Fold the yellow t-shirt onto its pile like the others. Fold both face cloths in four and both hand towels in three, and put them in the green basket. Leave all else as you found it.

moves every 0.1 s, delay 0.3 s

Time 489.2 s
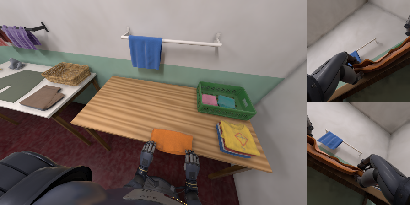C548 R552674301508524597502403524011t516536622i521561624m504563625r487559622l472561609e559629197 L500674313534524591492597478010t517463623i521438625m504437625r488440622l472438609e444630225 E514548

Ri499495499m500498500 L500500500t500491497i499506498m500502499r500501500
hold
Rr500499500
Rt500508498m500497499l501499500 Li500506498
hold
Ri500495499r500499500
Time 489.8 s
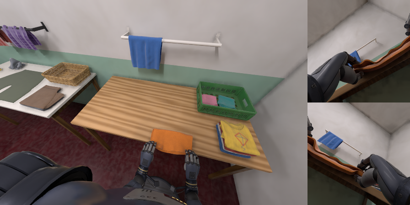C548 R552674301508524597502403524010t516536623i520560625m504562625r487558622l473560609e559629197 L500674312534524591492597478008t517462623i521439625m504438624r488442622l472440609e444630225 E514548

Rl500499500 Le495501501
Rt501509497r500498500 Le488502506
Ri500494498m500497499 Le484502512
Le482501516
Le483501517
Le484501518
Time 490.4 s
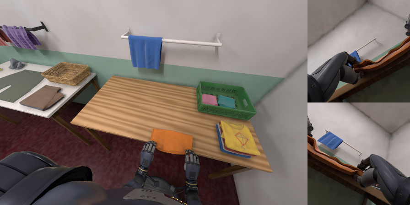C548 R552674301508524597502403524010t516536623i521560625m504562625r487557622l473559609e559629196 L500674312534524591492597478008t517462623i521439625m504438624r488442622l472440609e440631227 E514548

Le485501519
Le486500520
L501499500e488500521
R500495500501499500500 L500495501e488498514
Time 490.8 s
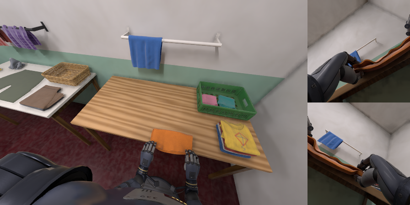C548 R552674301508524597502403524009t516536623i521560625m504561625r487556622l473559609e559629196 L500674312534524591492597478008t517462623i521439625m504438624r488442622l472440609e433632235 E514548

R501488501 L498488501499501501500e486496503
R501480502499500500500 L499480502e482494496
R502473504498500500500e508493482 L500473504498500501500
R503470507497500500500e515493483 L501469507498500501500
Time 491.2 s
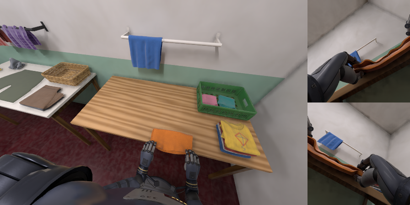C548 R552672301507524597502403524009t516536623i521560625m504561625r487556622l473559609e560629195 L500672313534525591491597477008t517462623i521439625m504438624r488443622l472440609e427631240 E514548

R503469510497500501500e512493487 L502469510497500501500
R502470512497500501500 L503470513497500501500
R503471513496500500500 L503471514497500501500
R503472514497500500500 L503472514497500501500
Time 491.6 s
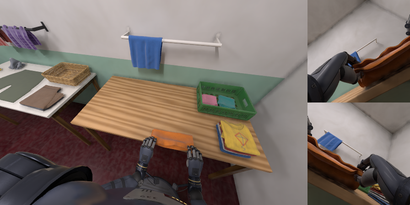C548 R553659304507528596502404528009t516536623i521560625m504561625r487556622l473559609e564626188 L501659316534529590490596473008t517462623i521439625m504438624r488443622l472440609e419628238 E514548

R504472515497500500500 L503473515497500501500
R504473517497500500500 L504473517497500501500
R504474518497500501500 L505473518497500501500
R505474518497500501500 L505474518497500501500
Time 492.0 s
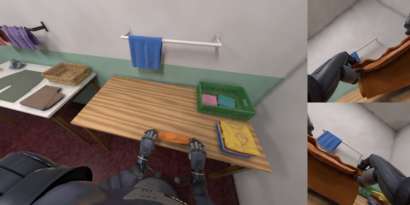C548 R555647311507533594502406533009t516536623i521560625m504561625r487556622l473559609e564624185 L502647322533534588488594468008t517462623i521439625m504438624r488443622l472440609e417627236 E514548

R505474518497500500500 L504474518497500501500e506503500
R505474519497500500500 L504474519497500501500
R504474520497500500500 L504474519497500502500
R504474519497500501500l500499500 L504474519497500502500
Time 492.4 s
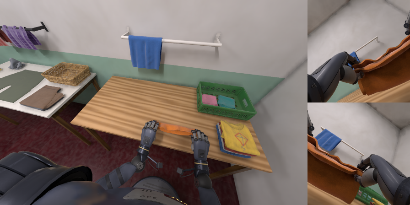C548 R556635319507538592503408538009t516536623i521560625m504561625r487556622l473559609e561626188 L504635330533539586487592463008t517462623i521439625m504438624r488443622l472440609e419628235 E514548

R504473518496500501500 L504474518497500501500e521505500
R505473517496500500500 L504474518497500501500e512505513
R504474518497500500500 L504473519497500501500e502504527
R504474519497500500500 L504474519497500501500e496503536
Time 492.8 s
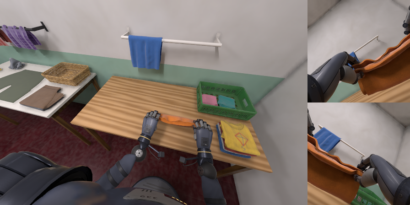C548 R558624327507543590504410543009t516536623i521559625m504561624r487556622l473558609e555629195 L506624339532544584484590459008t517462623i521439625m504438624r488443622l472440609e428630234 E514548

R504474519496500500500e487506529 L504474519496500502500e496501539
R504474518496500500500e494505530 L505475518496500502500e497499541
R505474517496500501500e501505531 L505475517496500502500e498496541
R504479514497500501500e504504526 L504479514
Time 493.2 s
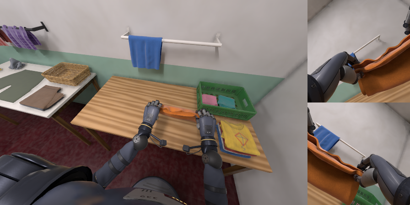C548 R560613335507548587503413548009t516536623i521559625m504561624r487556622l473558609e549632206 L507612347531549582483587454008t517462623i521439625m504438624r488443622l472440609e428631248 E514548

R503485510e504502519 L503486510498500501500
R501491505499500500500e502501510 L501492505
Re501500504 L500496501
hold
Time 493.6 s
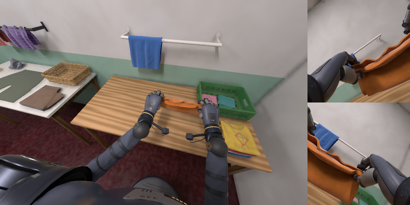C548 R562604342506552585504415552009t516536623i521559625m504561624r487556622l473558609e549633217 L509604354530553579481585450008t517462623i521439625m504438624r488443622l472440609e427630262 E514548

hold
hold
hold
hold
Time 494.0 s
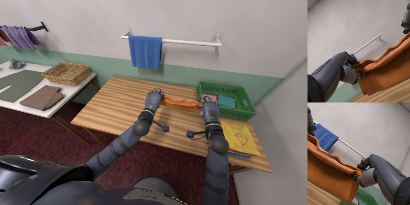C548 R562603342506553585504415553009t516536623i521559625m504561624r487556622l473558609e550633218 L509603354530553579481585450008t517462623i521439625m504438624r488443622l472440609e427630264 E514548

hold
hold
hold
hold
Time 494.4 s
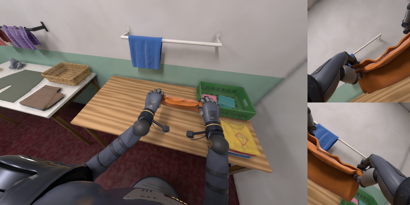C548 R562603342506553585504415553009t516536623i521559625m504561624r487556622l473558609e550633218 L509603354530553579481585450008t517462623i521439625m504438624r488443622l472440609e427630264 E514548

hold
hold
hold
hold
